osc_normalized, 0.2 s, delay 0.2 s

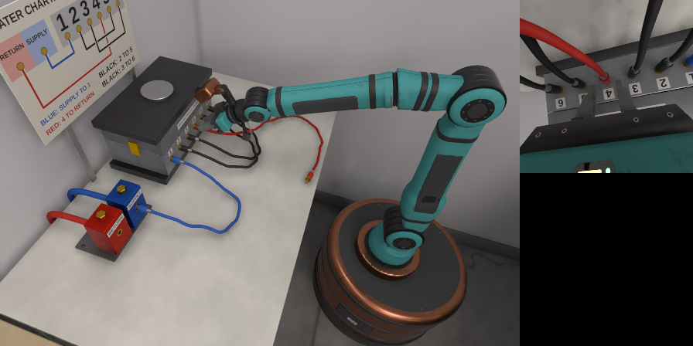R 790 -262 95, 74 -33 -58, 40 92 0, 33. Camera 741 577 821, -12 -64 -76, -99 11 6

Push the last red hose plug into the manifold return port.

[-0.234, 0.130, 0.026, 0.029, 0.088, 0.225, 0.39]
